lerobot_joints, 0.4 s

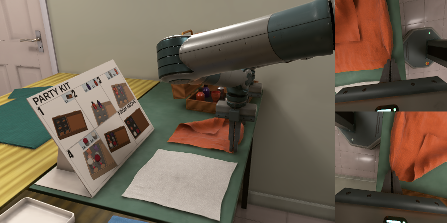R joints 25 57 -51 125 54 -90 -37, 411 -326 13, 0 0 -100, 100 5 0, 3. L joints 76 0 -114 105 69 -71 23, 401 -93 13, 0 0 -100, -100 -4 0, 3. Torso joints 794. Base. Camera 240 854 558, 37 -84 -39, -92 -39 -3
{"right_j1.pos": 25.0, "right_j2.pos": 57.4, "right_j3.pos": -51.0, "right_j4.pos": 124.6, "right_j5.pos": 53.7, "right_j6.pos": -90.5, "right_j7.pos": -37.3, "right_grip.pos": 2, "left_j1.pos": 76.1, "left_j2.pos": 0.3, "left_j3.pos": -114.2, "left_j4.pos": 104.8, "left_j5.pos": 69.2, "left_j6.pos": -71.2, "left_j7.pos": 23.1, "left_grip.pos": 2, "t1.pos": 794.1, "forward.pos": 0.0, "left.pos": 0.0, "turn_left.pos": 0.0}

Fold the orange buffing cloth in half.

{"right_j1.pos": 28.8, "right_j2.pos": 57.7, "right_j3.pos": -49.4, "right_j4.pos": 126.6, "right_j5.pos": 58.1, "right_j6.pos": -94.6, "right_j7.pos": -36.4, "right_grip.pos": 3, "left_j1.pos": 79.5, "left_j2.pos": 1.4, "left_j3.pos": -111.5, "left_j4.pos": 106.7, "left_j5.pos": 72.9, "left_j6.pos": -72.8, "left_j7.pos": 22.1, "left_grip.pos": 3, "t1.pos": 793.8, "forward.pos": 0.3, "left.pos": -0.2, "turn_left.pos": 0.0}
